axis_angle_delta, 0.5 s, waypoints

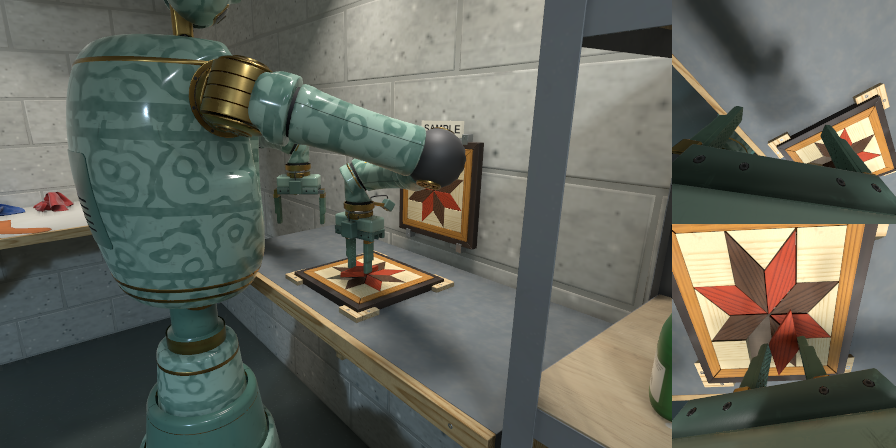R 350 -142 920, 0 -1 -100, 18 -98 1, 38. L 342 106 983, 1 -1 -100, 70 -71 1, 110. Base. Camera -226 -869 1275, 55 79 -26, 81 -58 -2

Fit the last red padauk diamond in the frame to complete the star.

right position: -0.9 4.0 -1.0; rotation: 0.03 -0.02 -1.00 11.0; gripper: 3.6
left position: 0.0 3.2 0.9; rotation: 0.80 0.60 -0.02 0.5; gripper: 11.0
base: 0.0 0.0 0.0
